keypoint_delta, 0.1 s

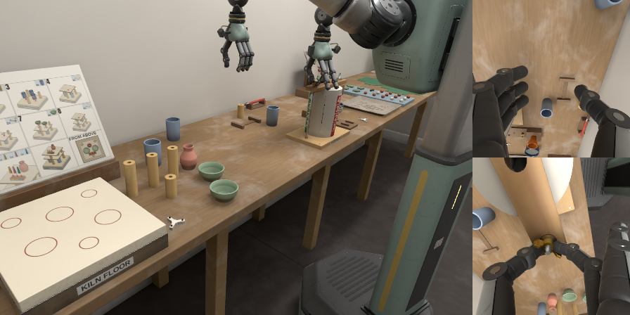R 316 282 1277, 0 100 -1, 55 -1 -83, 11, tips 0 -20 143, 23 84 143, 0 9 145, -23 84 143. L 6 234 1276, 0 100 -1, -73 1 68, 64, tips 0 42 146, 23 -39 147, 0 -40 147, -23 -39 147. Base. Camera 536, 2 44 90, 100 -5 0

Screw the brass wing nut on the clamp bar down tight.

R499499502512501494489501506t500514495i500505497m500472484r500500499 L500500501497500502503500496t500500500i500499500m500500500r500500500 B500500500
